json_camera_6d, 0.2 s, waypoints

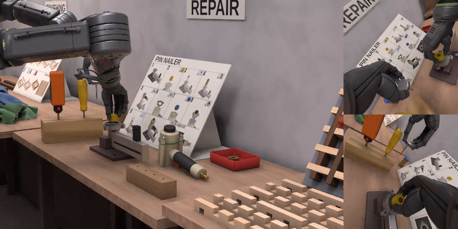R -180 2 1648, 0 98 19, 16 -19 97, 21, tips 13 23 104, 18 55 105, 3 57 105, -10 50 102, -23 53 91. L -239 -107 1766, 0 98 19, -100 2 -8, 23, tips 13 -21 104, 18 -57 105, 3 -56 105, -11 -49 102, -23 -52 91. Base. Camera 422, 0 -98 -19
{"right": {"position": [-0.180, 0.002, 1.648], "rotation": [-0.987, -0.027, 0.156, 0.158, -0.187, 0.970], "gripper": 0.021, "thumb": [0.013, 0.023, 0.104], "index": [0.018, 0.055, 0.105], "middle": [0.003, 0.057, 0.105], "ring": [-0.010, 0.050, 0.102], "little": [-0.023, 0.053, 0.091]}, "left": {"position": [-0.239, -0.107, 1.766], "rotation": [0.082, 0.189, -0.978, -0.997, 0.017, -0.080], "gripper": 0.023, "thumb": [0.013, -0.021, 0.104], "index": [0.018, -0.057, 0.105], "middle": [0.003, -0.056, 0.105], "ring": [-0.011, -0.049, 0.102], "little": [-0.023, -0.052, 0.091]}, "base": [0.000, 0.000, 0.000]}

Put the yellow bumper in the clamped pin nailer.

{"right": {"position": [-0.180, 0.008, 1.649], "rotation": [-0.987, -0.027, 0.156, 0.158, -0.187, 0.970], "gripper": 0.006, "thumb": [0.013, 0.034, 0.101], "index": [0.017, 0.049, 0.103], "middle": [0.004, 0.053, 0.103], "ring": [-0.010, 0.050, 0.102], "little": [-0.023, 0.053, 0.091]}, "left": {"position": [-0.239, -0.107, 1.766], "rotation": [0.082, 0.189, -0.979, -0.997, 0.017, -0.080], "gripper": 0.008, "thumb": [0.014, -0.039, 0.099], "index": [0.017, -0.045, 0.101], "middle": [0.004, -0.051, 0.103], "ring": [-0.011, -0.049, 0.102], "little": [-0.023, -0.052, 0.091]}, "base": [0.000, 0.000, 0.000]}
